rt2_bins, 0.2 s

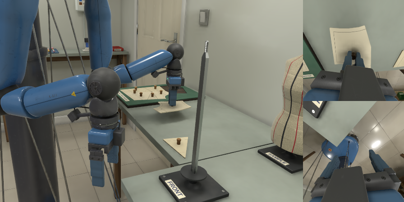R 260 -240 73, 0 0 -100, 0 -100 0, 94. L 361 329 73, 0 -1 -100, 30 -95 1, 14. Base. Camera 470 -786 456, -17 93 -32, 98 19 3

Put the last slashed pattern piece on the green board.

0 128 128 128 128 128 128 0 124 165 129 128 128 89 254 128 128 128
